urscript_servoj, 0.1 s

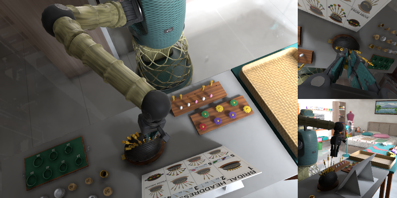R joints 140 33 41 82 -60 -90 29, 815 -340 265, 0 -24 -97, -1 -97 24, 11. Torso joints 430. Base. Camera 1040 -317 1001, -44 4 -90, 35 93 -13
servoj([2.4470, 0.5771, 0.7096, 1.4348, -1.0506, -1.5645, 0.5106])
rq_move(231)
set_torso([0.430])
set_base([0.000, 0.000, 0.0000])

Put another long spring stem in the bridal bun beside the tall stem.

servoj([2.4465, 0.5805, 0.7056, 1.4423, -1.0527, -1.5576, 0.5132])
rq_move(255)
set_base([0.000, 0.000, 0.0001])
